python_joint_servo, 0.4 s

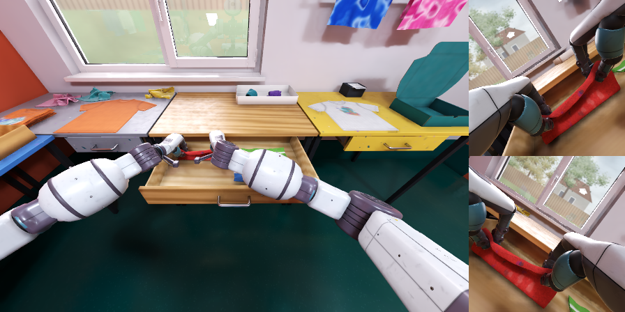R joints 90 22 -68 99 -1 -66 66, 870 90 726, 47 9 -88, 87 14 48, 0, tips 22 46 154, 31 65 155, 6 64 155. L joints 77 54 -52 105 15 -41 53, 868 257 711, 47 -7 -88, -87 16 -47, 0, tips 22 -44 154, 30 -64 155, 6 -65 154. Torso joints 266. Base. Head 0 42. Camera 266 0 1221, 74 0 -67, 0 -100 0
right.servo_j([1.564, 0.383, -1.189, 1.730, -0.010, -1.151, 1.155])
right.gripper.move(0.000)
right.move_thumb(0.022, 0.046, 0.154)
right.move_index(0.031, 0.065, 0.155)
right.move_middle(0.006, 0.064, 0.155)
left.servo_j([1.345, 0.941, -0.912, 1.840, 0.267, -0.711, 0.933])
left.gripper.move(0.000)
left.move_thumb(0.022, -0.044, 0.154)
left.move_index(0.030, -0.064, 0.155)
left.move_middle(0.006, -0.065, 0.154)
torso.move(0.266)
base.move(0.000, 0.000, 0.000)
head.move(0.001, 0.732)

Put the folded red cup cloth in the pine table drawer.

right.servo_j([1.568, 0.391, -1.201, 1.766, 0.046, -1.207, 1.140])
right.move_thumb(0.022, 0.059, 0.150)
right.move_index(0.030, 0.055, 0.152)
right.move_middle(0.006, 0.062, 0.153)
left.servo_j([1.347, 0.967, -0.926, 1.879, 0.324, -0.757, 0.919])
left.move_thumb(0.022, -0.058, 0.150)
left.move_index(0.030, -0.054, 0.152)
left.move_middle(0.006, -0.062, 0.153)
